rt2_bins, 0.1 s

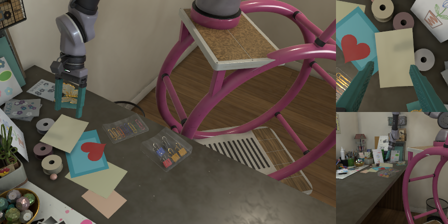R 762 152 847, 19 27 -94, 79 -61 -1, 62. Camera 723 881 1498, -26 -69 -67, -96 27 10

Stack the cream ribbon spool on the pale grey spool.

0 135 145 127 128 127 135 59
